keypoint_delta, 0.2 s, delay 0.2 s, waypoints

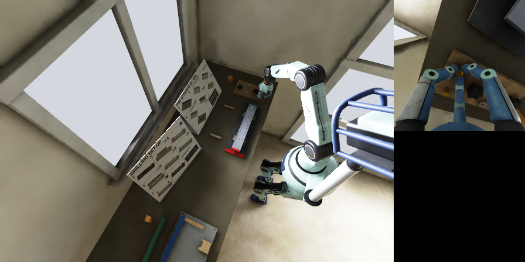R 442 1201 923, 0 100 -1, -90 1 44, 9, tips 0 -11 147, 11 6 146, -12 8 147. Base. Camera 1238, -3 88 47, 100 3 0

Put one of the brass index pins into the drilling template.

R494459491493501506508501495t500508496i492495495m511493494 B500500500
